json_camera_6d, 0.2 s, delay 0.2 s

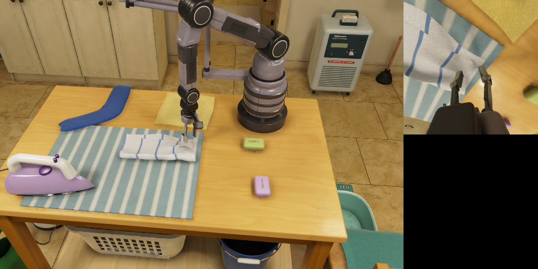R -43 5 1372, 1 73 68, 76 -45 47, 35. Camera 985, 0 -74 -68
{"arm": {"position": [-0.043, 0.005, 1.372], "rotation": [-0.650, -0.512, 0.562, 0.760, -0.447, 0.471], "gripper": 0.035}}

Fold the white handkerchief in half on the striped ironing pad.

{"arm": {"position": [-0.043, 0.008, 1.374], "rotation": [-0.650, -0.510, 0.564, 0.760, -0.447, 0.472], "gripper": 0.034}}
